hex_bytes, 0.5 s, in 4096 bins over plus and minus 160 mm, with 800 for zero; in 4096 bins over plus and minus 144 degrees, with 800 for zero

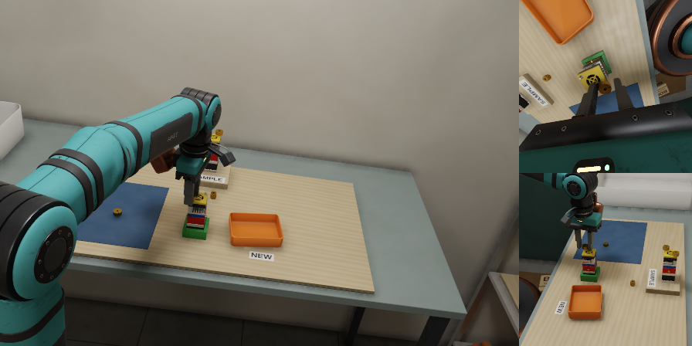R -68 699 974, 0 100 0, -22 0 -97, 30. Camera 1652, 7 53 84, 99 -13 0

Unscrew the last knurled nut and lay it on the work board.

8068037F7800801B51B92
